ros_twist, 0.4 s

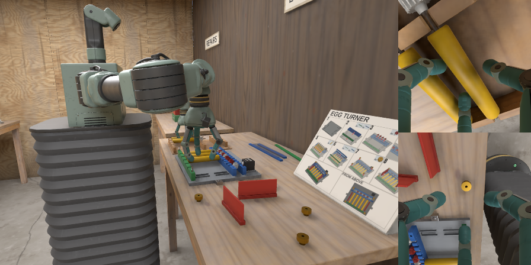R 338 -298 162, 0 0 -100, -85 53 0, 55, tips 0 -36 147, 31 18 147, -31 18 146. L 423 456 33, 0 0 -100, 1 -100 0, 53, tips 0 34 147, 30 -18 147, -30 -17 147. Base. Camera 171 -1009 387, 22 95 -21, 97 -23 -2

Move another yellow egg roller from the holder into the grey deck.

right_twist: {linear: {x: 0.000, y: 0.000, z: 0.000}, angular: {x: 0.00, y: 0.00, z: 0.00}}
right_gripper: {position: 0.055}
right_thumb: {thumb_x: 0.000, thumb_y: 0.000, thumb_z: 0.000}
right_index: {index_x: 0.000, index_y: 0.000, index_z: 0.000}
right_middle: {middle_x: 0.000, middle_y: 0.000, middle_z: 0.000}
left_twist: {linear: {x: 0.000, y: 0.000, z: 0.000}, angular: {x: 0.00, y: 0.00, z: 0.00}}
left_gripper: {position: 0.036}
left_thumb: {thumb_x: 0.000, thumb_y: -0.037, thumb_z: -0.001}
left_index: {index_x: -0.012, index_y: 0.007, index_z: 0.000}
left_middle: {middle_x: 0.014, middle_y: 0.009, middle_z: 0.000}
cmd_vel: {linear: {x: 0.000, y: 0.000}, angular: {z: 0.000}}
